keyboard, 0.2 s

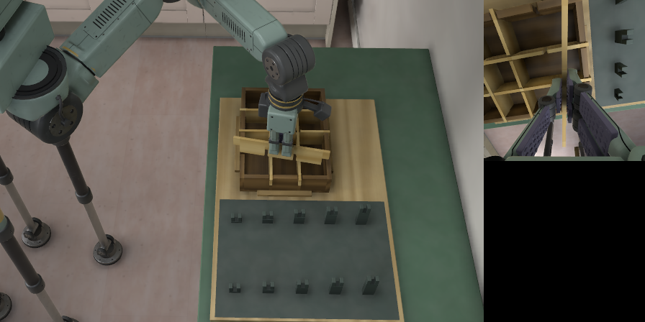R 81 1025 749, 0 100 0, -19 0 -98, 4. Camera 1147, 0 82 57, 100 0 0

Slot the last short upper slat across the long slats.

> d7 w14 q6 x4
